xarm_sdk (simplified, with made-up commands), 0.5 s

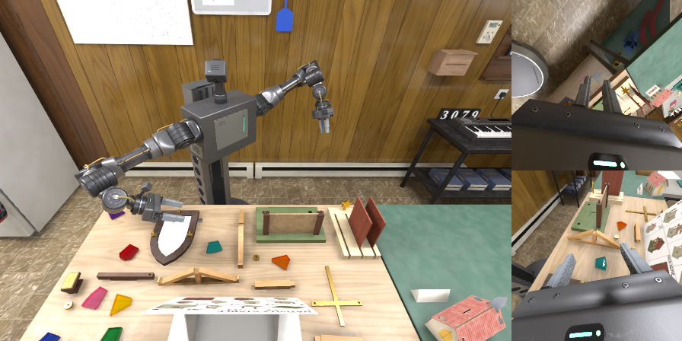R 392 -468 232, 45 76 -46, 89 -41 21, 83. L 438 398 254, 40 -9 -91, 91 -10 41, 21. Base. Camera 993 -685 882, -56 56 -62, 70 72 1
right.set_servo_cartesian([391.7, -467.6, 232.0, 155.7, -59.6, 86.8])
right.set_gripper_position(639)
left.set_servo_cartesian([437.7, 398.0, 253.9, 155.7, 2.2, 82.8])
left.set_gripper_position(163)
base.move(0.0, 0.0, 0.0)

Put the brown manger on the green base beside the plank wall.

right.set_servo_cartesian([330.9, -601.3, 201.7, 170.7, -67.4, 63.7])
left.set_servo_cartesian([437.7, 398.4, 253.7, 155.7, 2.1, 82.8])
